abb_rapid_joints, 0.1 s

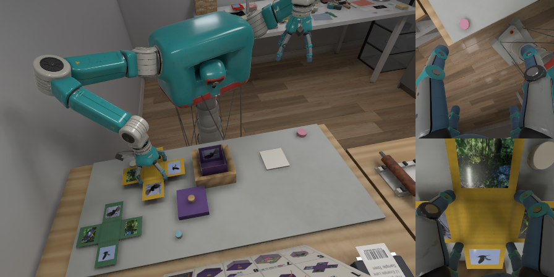R joints 103 97 -122 125 94 -59 -73, 340 -416 53, 0 1 -100, -41 91 1, 109, tips 0 -61 123, 61 0 123, 0 61 123, -61 0 123. L joints 116 70 -74 114 -54 98 -18, 350 205 326, 0 0 -100, 0 -100 0, 126, tips 0 73 123, 73 0 123, 0 -73 123, -73 0 123. Torso joints 401. Base. Camera 911 -436 729, -64 29 -72, 49 87 -9
T_ROB_R: MoveAbsJ [103.3,96.9,-121.7,125.2,93.5,-59.5,-72.9], vmax, fine, tool0;
T_ROB_R: g_MoveTo 109.1;
T_ROB_R: Set_thumb [0.0,-61.4,123.3];
T_ROB_R: Set_index [61.2,0.0,122.9];
T_ROB_R: Set_middle [0.0,61.1,122.7];
T_ROB_R: Set_ring [-61.4,0.0,123.1];
T_ROB_L: MoveAbsJ [116.0,70.1,-73.9,113.7,-54.5,98.4,-18.0], vmax, fine, tool0;
T_ROB_L: g_MoveTo 126.1;
T_ROB_L: Set_thumb [0.0,72.7,123.1];
T_ROB_L: Set_index [72.8,0.0,123.1];
T_ROB_L: Set_middle [0.0,-72.8,123.1];
T_ROB_L: Set_ring [-72.8,0.0,123.1];
Set_torso [400.9];
Set_base [0.0,0.0,0.0];

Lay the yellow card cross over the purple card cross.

T_ROB_R: MoveAbsJ [108.1,97.1,-117.2,125.7,99.1,-66.6,-72.2], vmax, fine, tool0;
T_ROB_R: g_MoveTo 94.2;
T_ROB_R: Set_thumb [0.0,-58.6,123.7];
T_ROB_R: Set_index [56.9,0.0,123.6];
T_ROB_R: Set_middle [0.0,56.5,123.6];
T_ROB_R: Set_ring [-57.5,0.0,123.8];
T_ROB_L: MoveAbsJ [115.9,70.0,-73.9,113.7,-54.5,98.4,-18.1], vmax, fine, tool0;
